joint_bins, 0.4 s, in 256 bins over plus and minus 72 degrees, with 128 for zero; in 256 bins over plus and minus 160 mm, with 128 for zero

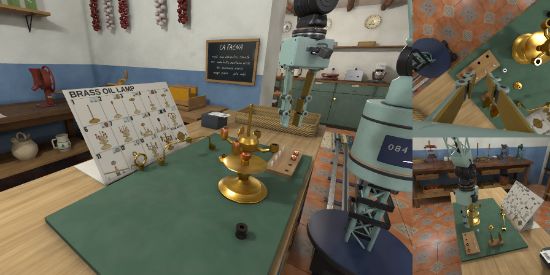R joints 39 29 128 0 23 -84, 484 -372 186, 1 -1 -100, 70 -71 2, 32. Torso joints 162. Camera 1180 -260 355, -79 -50 -35, -55 84 3

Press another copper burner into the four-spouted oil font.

129 137 140 128 108 127 47 128
